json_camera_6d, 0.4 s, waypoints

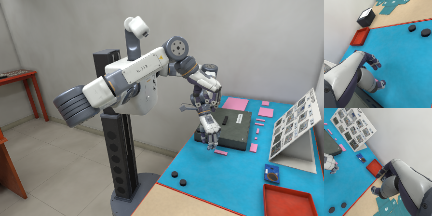R 151 0 688, 5 91 41, 99 1 -14, 15, tips 15 25 125, 15 68 125, 6 43 74, -10 41 66, -22 39 60. L 213 171 972, 4 91 41, -37 -37 85, 39, tips 15 -20 124, 23 -73 125, 6 -74 125, -10 -40 66, -21 -39 60. Base. Camera 628, -5 -91 -41
{"right": {"position": [0.151, 0.000, 0.688], "rotation": [0.128, -0.416, 0.901, 0.991, 0.008, -0.137], "gripper": 0.015, "thumb": [0.015, 0.025, 0.125], "index": [0.015, 0.068, 0.125], "middle": [0.006, 0.043, 0.074], "ring": [-0.010, 0.041, 0.066], "little": [-0.022, 0.039, 0.060]}, "left": {"position": [0.213, 0.171, 0.972], "rotation": [-0.930, 0.186, -0.317, -0.365, -0.371, 0.854], "gripper": 0.039, "thumb": [0.015, -0.020, 0.124], "index": [0.023, -0.073, 0.125], "middle": [0.006, -0.074, 0.125], "ring": [-0.010, -0.040, 0.066], "little": [-0.021, -0.039, 0.060]}, "base": [0.000, 0.000, 0.000]}

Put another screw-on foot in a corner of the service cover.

{"right": {"position": [0.151, 0.000, 0.688], "rotation": [0.128, -0.416, 0.900, 0.990, 0.008, -0.137], "gripper": 0.015, "thumb": [0.015, 0.026, 0.125], "index": [0.015, 0.068, 0.125], "middle": [0.006, 0.043, 0.075], "ring": [-0.010, 0.041, 0.066], "little": [-0.021, 0.039, 0.060]}, "left": {"position": [0.214, 0.171, 0.972], "rotation": [-0.930, 0.188, -0.317, -0.366, -0.370, 0.854], "gripper": 0.038, "thumb": [0.015, -0.020, 0.124], "index": [0.023, -0.073, 0.125], "middle": [0.006, -0.074, 0.125], "ring": [-0.010, -0.040, 0.065], "little": [-0.021, -0.039, 0.060]}, "base": [0.000, 0.000, -0.027]}
